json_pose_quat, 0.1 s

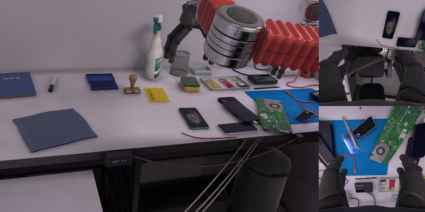R 532 47 906, 0 0 -100, 0 100 0, 126, tips 18 -74 147, 18 74 147, -18 74 147, -18 -74 147. L 405 537 1021, -1 7 -100, 4 -100 -7, 111, tips 18 63 147, 18 -63 147, -18 -63 147, -18 63 147. Camera -517 962 1358, 84 -32 -45, -31 -95 10
{"right": {"position": [0.532, 0.047, 0.906], "rotation": [0.001, 0.000, -1.000, 0.000], "gripper": 0.126, "thumb": [0.018, -0.074, 0.147], "index": [0.018, 0.074, 0.147], "middle": [-0.018, 0.074, 0.147], "ring": [-0.018, -0.074, 0.147]}, "left": {"position": [0.405, 0.537, 1.021], "rotation": [0.035, -0.999, -0.021, 0.003], "gripper": 0.111, "thumb": [0.018, 0.063, 0.147], "index": [0.018, -0.063, 0.147], "middle": [-0.018, -0.063, 0.147], "ring": [-0.018, 0.063, 0.147]}}

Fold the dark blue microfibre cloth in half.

{"left": {"position": [0.422, 0.585, 1.026], "rotation": [0.076, -0.996, -0.043, 0.004], "gripper": 0.095, "thumb": [0.018, 0.056, 0.147], "index": [0.018, -0.052, 0.147], "middle": [-0.018, -0.052, 0.147], "ring": [-0.018, 0.052, 0.147]}}
